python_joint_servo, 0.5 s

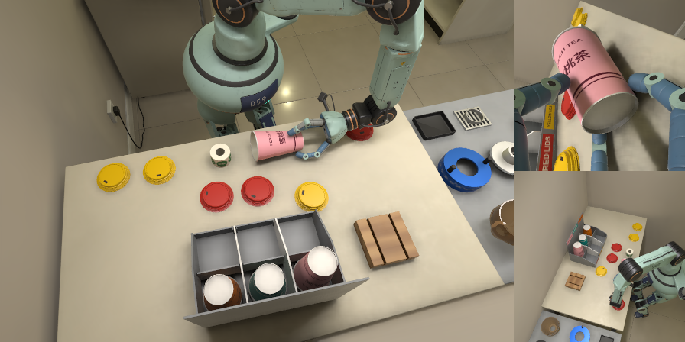R joints -27 58 109 -41 80 -2, 264 -19 38, -36 -89 -29, 11 27 -96, 69, tips 0 -42 147, 37 21 147, -38 22 147. Torso joints 280. Base. Camera 637 -426 823, -39 28 -88, 58 82 0
arm.servo_j([-0.467, 1.014, 1.902, -0.720, 1.395, -0.027])
arm.gripper.move(0.069)
arm.move_thumb(0.000, -0.042, 0.147)
arm.move_index(0.037, 0.021, 0.147)
arm.move_middle(-0.038, 0.022, 0.147)
torso.move(0.280)
base.move(0.000, 0.000, 0.000)

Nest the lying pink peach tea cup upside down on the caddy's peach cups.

arm.servo_j([-0.468, 1.010, 1.905, -0.720, 1.394, -0.027])
arm.gripper.move(0.045)
arm.move_thumb(0.000, -0.030, 0.145)
arm.move_index(0.022, 0.013, 0.144)
arm.move_middle(-0.024, 0.014, 0.144)
